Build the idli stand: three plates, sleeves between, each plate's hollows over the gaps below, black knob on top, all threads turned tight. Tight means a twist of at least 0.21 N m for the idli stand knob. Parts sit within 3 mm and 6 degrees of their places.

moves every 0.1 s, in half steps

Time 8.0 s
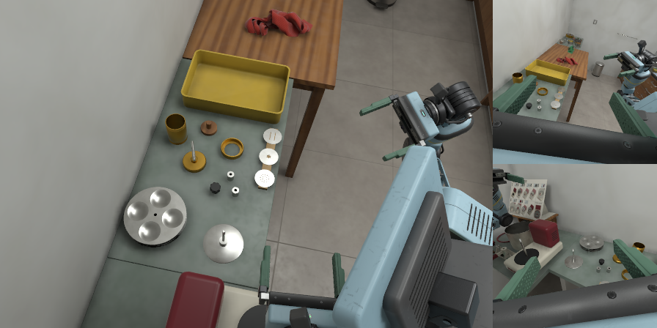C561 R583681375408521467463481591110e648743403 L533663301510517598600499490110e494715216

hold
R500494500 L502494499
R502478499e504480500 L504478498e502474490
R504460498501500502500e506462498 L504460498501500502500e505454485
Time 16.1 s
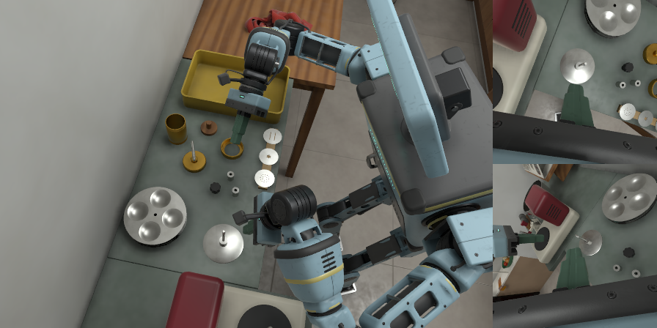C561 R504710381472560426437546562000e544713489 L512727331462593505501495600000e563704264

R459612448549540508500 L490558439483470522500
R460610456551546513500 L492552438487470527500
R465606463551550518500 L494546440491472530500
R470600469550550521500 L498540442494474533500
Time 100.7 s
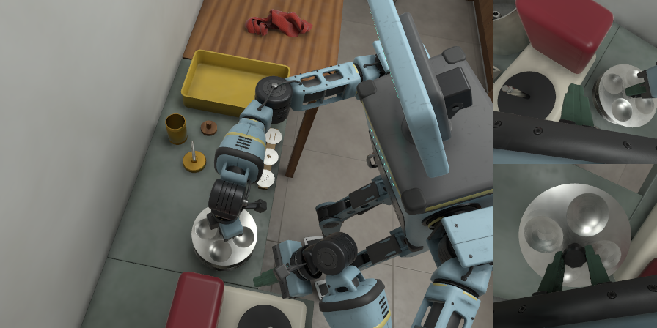C561 R502748338500600499531499405031e528696411 L518723301437577490484500599000e588707242

R502506499497616503500
R502506499497616503500
R502506499499616503500
R502506499499616503500e502514495
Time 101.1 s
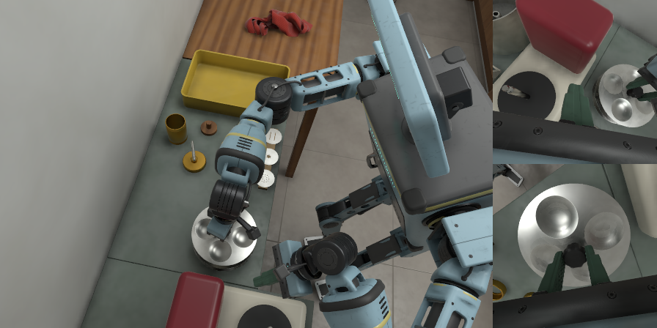C561 R502748338499600500448500415031e528696411 L518723301437577490484500599000e588707242

R502506499497618503500
R502506499497618503500
R502506499497616503500
R502506499497616503500
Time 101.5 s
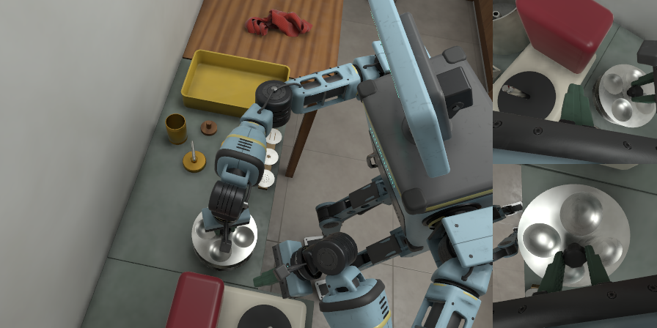C561 R502748338500600501401501485031e529698410 L518723301437577490484500599000e588707242

R502506499498616505500
R501506497498618505500
R499506498498618505500
R500506500498616505500
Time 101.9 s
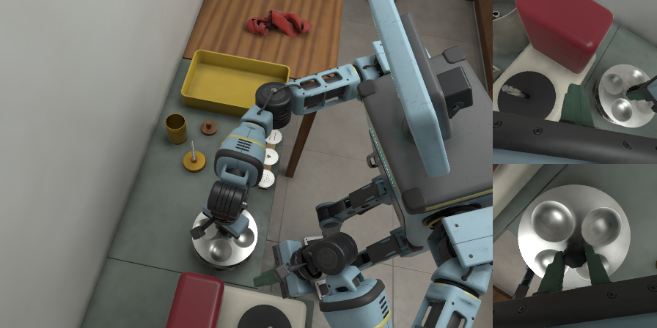C561 R502748338502600501425501566031e529699409 L518723301437577490484500599000e588707242

R500506500499616507500
R500506500500616506500
R500506500502618504500
R500506500502618504500
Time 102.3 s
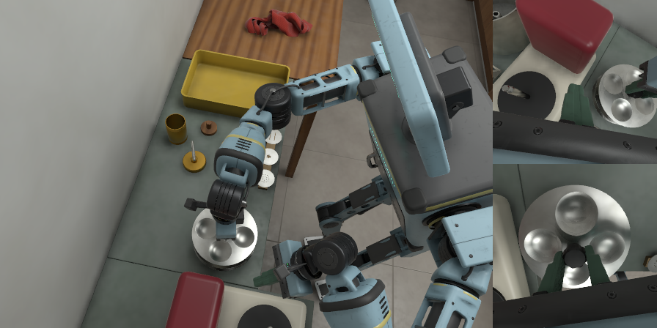C561 R502748338502600500503500600031e529701410 L518723301437577490484500599000e588707242

R502506499502616504500
R502506499502616504500
R502506499502616504500e503520492
R504506498501616502500
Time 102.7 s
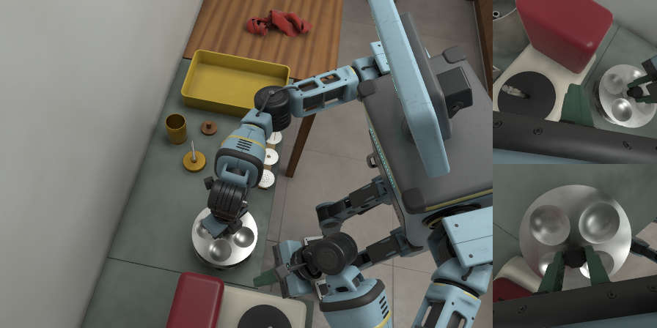C561 R502748338501600500578499563031e529703410 L518723301437577490484500599000e588707242

R503506497501616502500
R503508497499608503510
R503508497499568503500
R500502500500526500500
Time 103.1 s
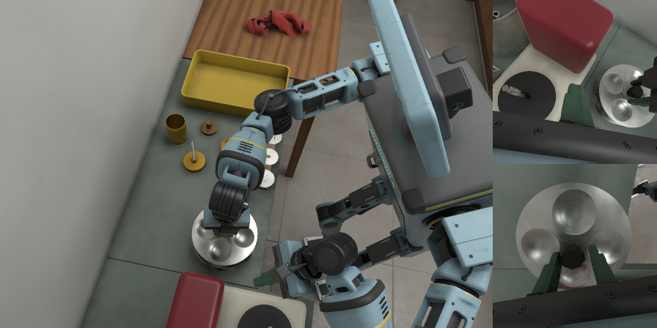C561 R503749337501600499600499505041e530706409 L518723301437577490484500599000e588707242

R498498501
hold
hold
hold
R500500500500452500500
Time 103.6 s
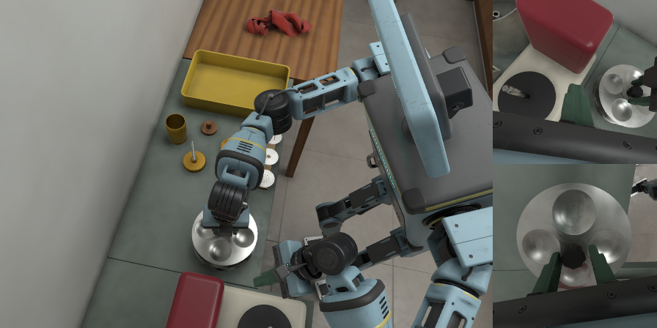C561 R502749337501600499600499504041e530706409 L518723301437577490484500599000e588707242

R500500500500404500500
R499498503502386499500
R499498503503384497500
R500500500501384497500
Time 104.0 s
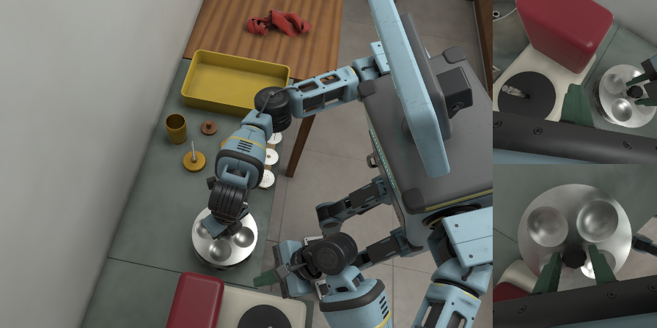C561 R502749338501600500568499574041e529703409 L518723301437577490484500599000e588707242

R500500500501384497500
R498500501502384499500
R500498500502384499500
R500500500501384497500
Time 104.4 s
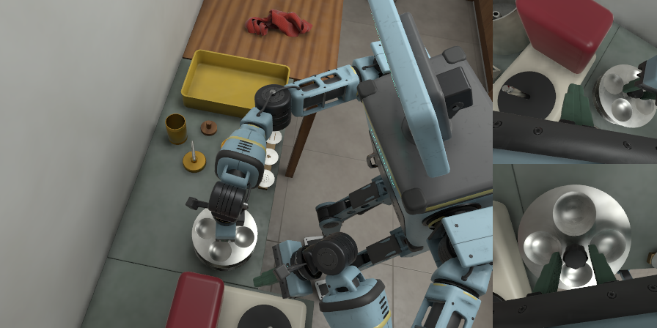C561 R502749338500600501487499599041e529701409 L518723301437577490484500599000e588707242

R500500500501384497500
R500500500502384499500
R499498498502384499500
R498498501501384497500
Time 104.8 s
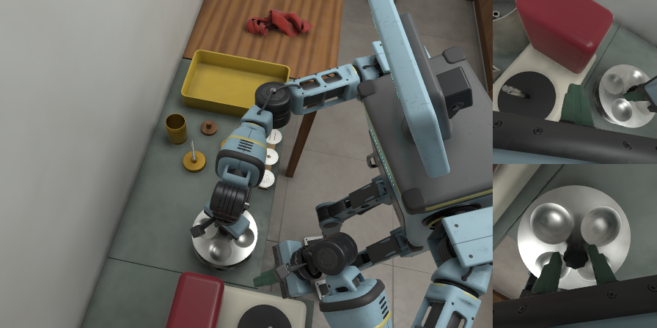C561 R502749338499600501416499554041e529699410 L518723301437577490484500599000e588707242

R500500500501384497500
R500500500502386499500
R499500498502384499500
R500498500504384498500
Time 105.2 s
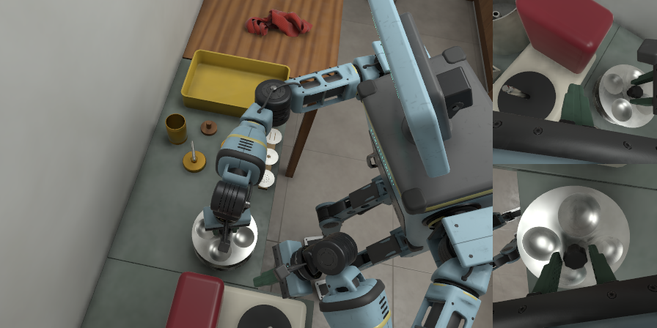C561 R502749337499600500404499471041e528698411 L518723301437577490484500599000e588707242

R500500500503384497500
R500500500501384497500
R498500501501384497500
R500498500502386499500
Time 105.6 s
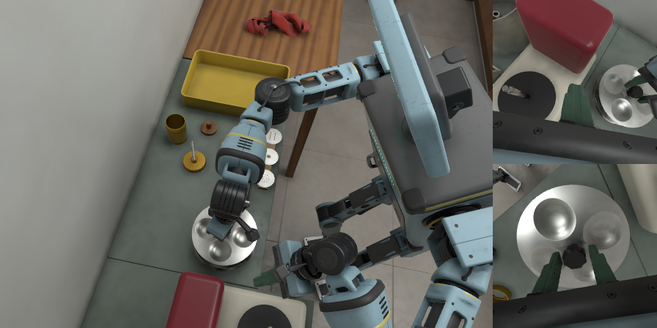C561 R502749338499600499461499408041e528697411 L518723301437577490484500599000e588707242

R500500500502386499500
R500500500504384498500
R500500500503384497500
R500498500501384497500
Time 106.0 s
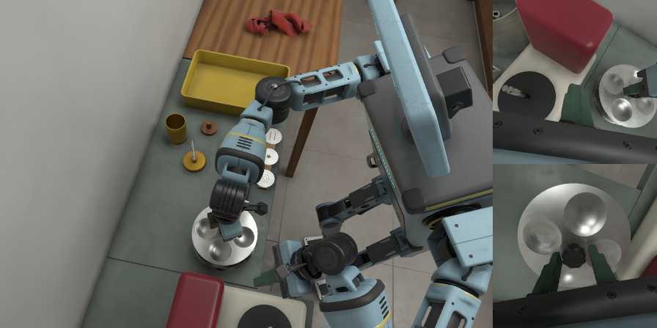C561 R502749337500600499545499411041e528696411 L518723301437577490484500599000e588707242

R500498500502392499479
R500500500502432499500
hold
R502500499500496500500
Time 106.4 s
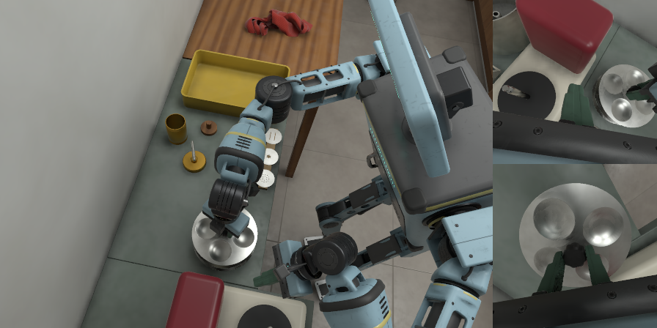C561 R502748338500600499583499444031e528696411 L518723301437577490484500599000e588707242

hold
hold
hold
R502502499500548500500
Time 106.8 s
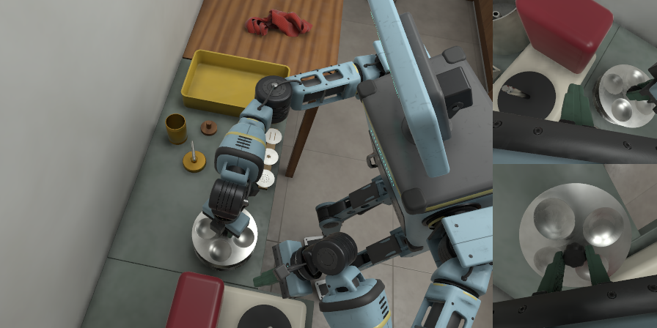C561 R502748338500600499581499441031e528696412 L518723301437577490484500599000e588707242

R502504499498596501500
R501506497498616501500
R501506497497616503500
R501506497497616503500
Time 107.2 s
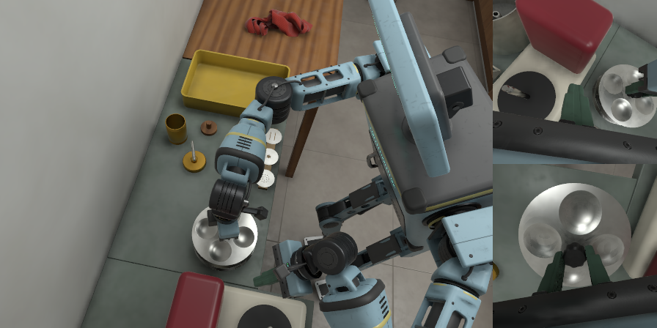C561 R502748338499600500510500400031e528696411 L518723301437577490484500599000e588707242

R501506497497616503500
R501506497497618503500
R501506497497616503500
R501506497497616503500
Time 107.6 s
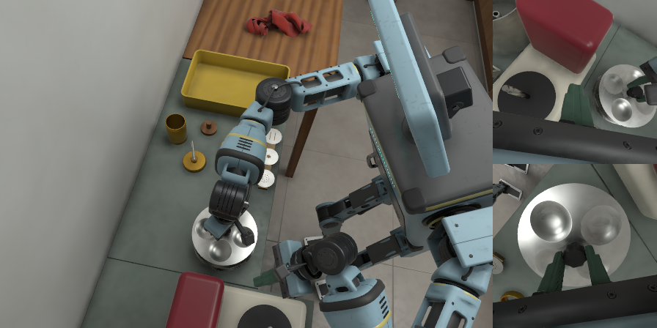C561 R502748338500600501438501421031e528697410 L518723301437577490484500599000e588707242

R501508497495616504500e500516504
R501508497495616504500
R501506497496618506500
R501506497498618505500
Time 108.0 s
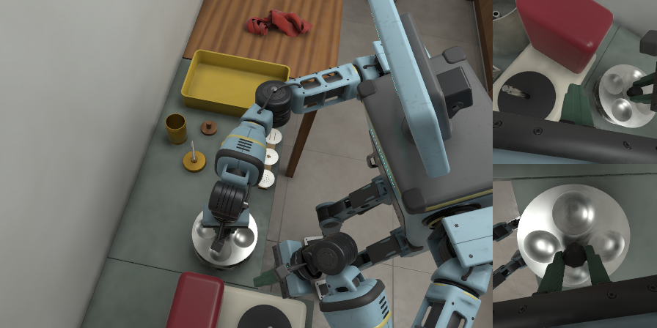C561 R502748338501600502400500507031e529698410 L518723301437577490484500599000e588707242

R499508498498616505500
R499508498498616505500
R499508498499616507500
R499508498499618507500
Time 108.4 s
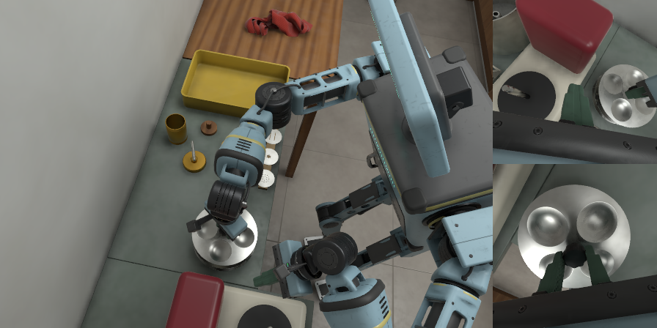C561 R502748338502600501441500581031e529700410 L518723301437577490484500599000e588707242

R499508498500618506500
R501508497502616504500
R502508499502616504500
R502508499502616504500
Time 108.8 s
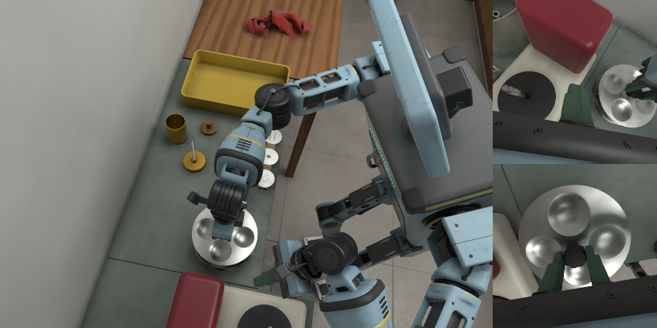C561 R502749338502600500524500597031e529701410 L518723301437577490484500599000e588707242

R502508499502616504500e503518497
R502508499499616503500
R502508499499616503500
R501508497499618503500
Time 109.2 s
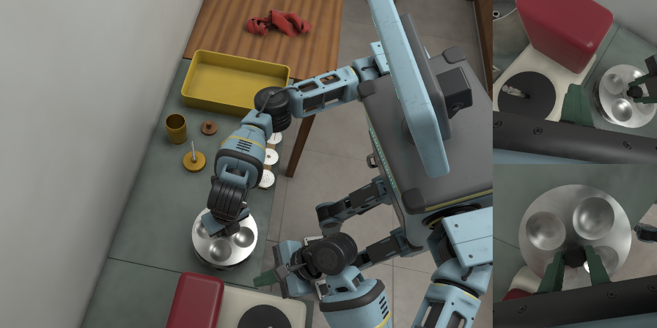C561 R502748338502600500589499545031e529703409 L518723301437577490484500599000e588707242

R502508499499610503510
R504508498499568503500
R502506499499524503500
R498500501
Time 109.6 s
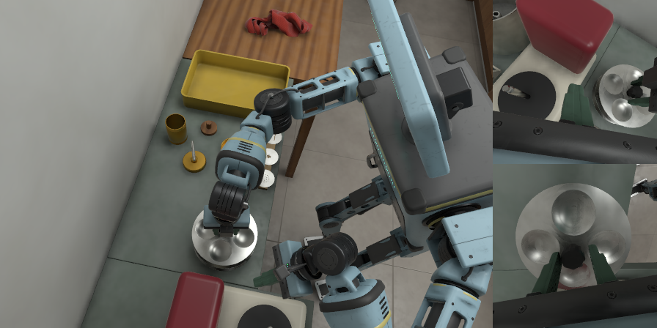C561 R503749337501600499600499505041e529705409 L518723301437577490484500599000e588707242

R498500501
R500500500500500500500
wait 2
R500500500500452500500
R498500501502404499500
